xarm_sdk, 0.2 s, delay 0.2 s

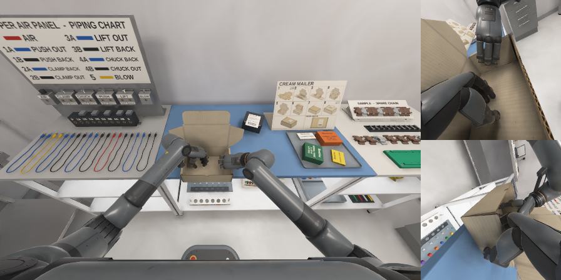R 509 -98 900, 57 -4 -82, -1 100 -5, 25, tips 17 32 121, 26 76 124, 6 72 124, -15 69 121. L 514 57 880, -5 2 -100, -42 91 4, 27, tips 17 -25 124, 25 -69 125, 6 -68 124, -15 -69 121. Base. Head 0 49. Camera 124 1 1516, 66 0 -75, 0 -100 0
right.set_servo_cartesian([509.4, -98.2, 899.6, -176.3, 34.9, -177.3])
right.set_gripper_position(224)
right.move_thumb(17.3, 31.8, 121.5)
right.move_index(26.2, 75.6, 124.3)
right.move_middle(5.6, 71.7, 124.3)
right.move_ring(-14.5, 68.8, 120.9)
left.set_servo_cartesian([514.1, 57.2, 879.7, 177.9, -2.2, -155.1])
left.set_gripper_position(239)
left.move_thumb(16.8, -25.0, 124.0)
left.move_index(25.5, -68.7, 124.9)
left.move_middle(5.6, -68.3, 124.4)
left.move_ring(-14.5, -68.6, 121.1)
base.move(0.0, 0.0, 0.0)
head.move(0.0, 48.6)

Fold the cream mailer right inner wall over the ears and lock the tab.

right.set_servo_cartesian([512.4, -100.3, 897.5, -176.2, 34.7, -177.2])
right.set_gripper_position(49)
right.move_thumb(18.6, 41.7, 119.5)
right.move_index(25.0, 63.3, 123.0)
right.move_middle(5.6, 64.1, 123.3)
right.move_ring(-14.5, 65.9, 120.9)
left.set_servo_cartesian([512.6, 60.0, 864.8, 176.2, -3.1, -155.1])
left.set_gripper_position(292)
left.move_thumb(16.8, -25.1, 124.0)
left.move_index(25.5, -65.7, 124.9)
left.move_middle(5.6, -83.5, 129.3)
left.move_ring(-14.2, -68.6, 121.0)
head.move(-0.1, 48.6)
